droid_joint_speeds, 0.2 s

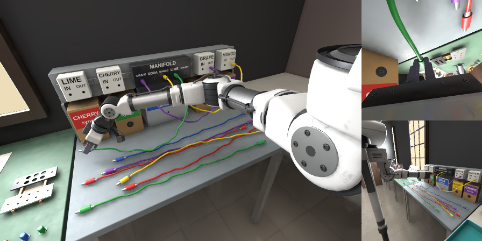R joints 15 80 -96 84 81 -44 0, 800 395 70, 23 60 -77, -94 35 0, 14. Torso joints 651. Base. Camera 184 253 499, 77 -34 -54, -43 -90 -5

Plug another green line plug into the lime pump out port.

[0.02, 0.37, 0.08, 0.47, -0.95, -0.43, 2.04, 1.00, 0.000, 0.000, 0.000, 0.00]
